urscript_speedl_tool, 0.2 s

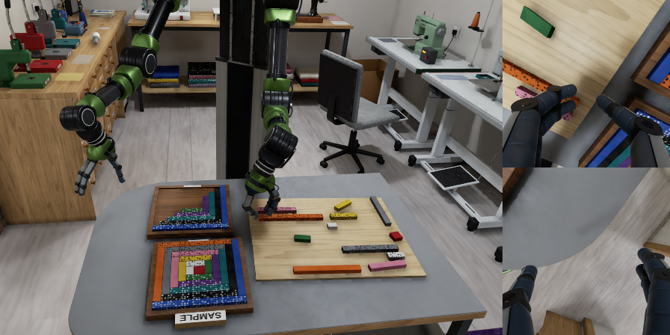R -444 731 1062, -7 98 -19, -62 -19 -76, 126, tips 0 -75 146, 12 74 147, -12 74 147. L 65 746 965, 10 99 6, -88 12 -45, 25, tips 0 21 145, 12 -21 147, -12 -21 147. Base. Camera 828, 2 52 85, 100 -4 0

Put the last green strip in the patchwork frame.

speedl(in_tool([0.000, 0.000, 0.000, 0.00, 0.00, 0.00]), a=5) # right
rq_move(0) # right
set_thumb([0.000, 0.000, 0.000]) # right
set_index([0.000, 0.000, 0.000]) # right
set_middle([0.000, 0.000, 0.000]) # right
speedl(in_tool([0.165, -0.113, 0.043, -0.20, -0.10, -1.56]), a=5) # left
rq_move(205) # left
set_thumb([0.000, 0.000, 0.000]) # left
set_index([0.000, 0.000, 0.000]) # left
set_middle([0.000, 0.000, 0.000]) # left
set_base([0.000, 0.000, 0.00])
